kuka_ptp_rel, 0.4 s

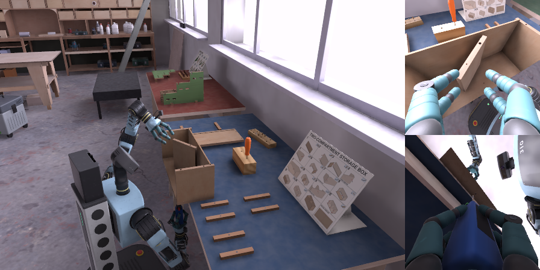R joints 23 19 -74 78 30 110 -42, 332 -67 608, 0 0 100, -95 -32 0, 15, tips 19 -15 129, 19 16 130, -19 18 130, -19 -17 130. L joints 138 22 -54 80 -69 99 -56, 328 5 1058, 48 -57 -67, -75 -67 3, 44, tips 19 30 131, 19 -30 131, -19 -31 131, -19 30 131. Torso joints 273. Base. Camera -329 -1239 1735, 52 74 -43, 81 -58 -1

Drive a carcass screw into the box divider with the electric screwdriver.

R: GRIP(0.2)
L: PTP_REL {A1 -6.05, A2 0.38, A3 4.32, A4 -5.75, A5 4.50, A6 1.26, A7 -17.79}
